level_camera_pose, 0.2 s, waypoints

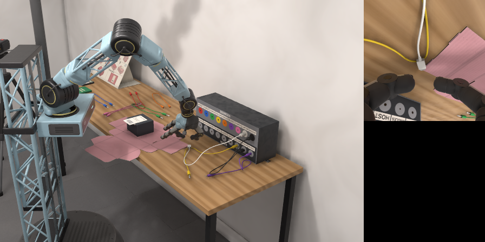R 30 1034 2024, 2 93 38, -98 -6 20, 26, tips 0 -26 158, 30 125 157, 0 24 160, -30 124 157. Base. Camera 1112, 0 42 91, 100 0 0
R507758756502593538402494520026t500500500i500500500m500500500r500500500 B500500500

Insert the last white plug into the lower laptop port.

R508763757500593538401494514026
